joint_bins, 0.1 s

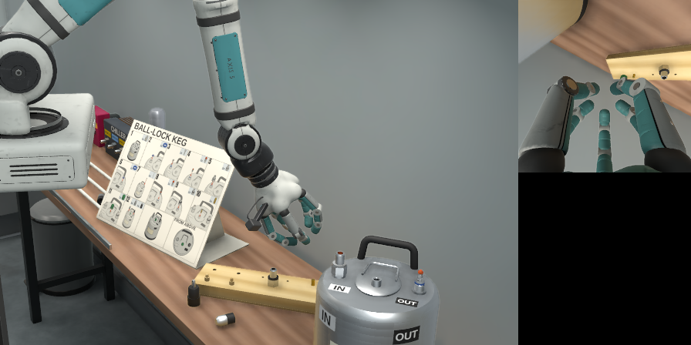R joints -8 43 126 1 -23 -77, 573 74 226, 54 7 -84, 7 99 13, 36, tips 0 -26 146, 25 -8 146, 15 21 146, -15 21 147, -24 -8 147. Torso joints 872. Base. Camera 252 -1190 859, 17 92 -36, 99 -17 2

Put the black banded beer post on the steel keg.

122 132 119 129 147 131 58 128 128 128 128 128 128 128 128 128 128 128 128 128 128 128 128 128 128 128
